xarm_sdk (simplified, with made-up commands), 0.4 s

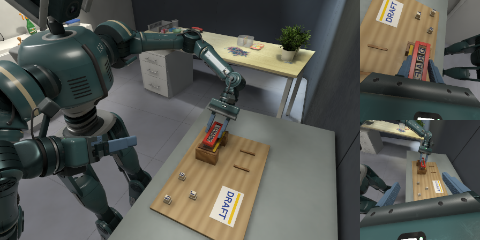R 383 -206 343, 18 88 -44, 93 -1 37, 110. L 496 166 114, -13 -65 -74, -99 2 16, 40. Base. Camera 691 -448 675, -38 69 -61, 89 46 -4
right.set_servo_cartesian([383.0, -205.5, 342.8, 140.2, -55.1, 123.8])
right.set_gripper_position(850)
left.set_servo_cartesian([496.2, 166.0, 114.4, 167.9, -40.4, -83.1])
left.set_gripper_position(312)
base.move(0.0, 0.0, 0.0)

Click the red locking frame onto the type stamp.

left.set_servo_cartesian([495.4, 166.2, 106.8, 168.3, -40.2, -82.9])
left.set_gripper_position(239)
base.move(-0.1, -0.1, 0.0)
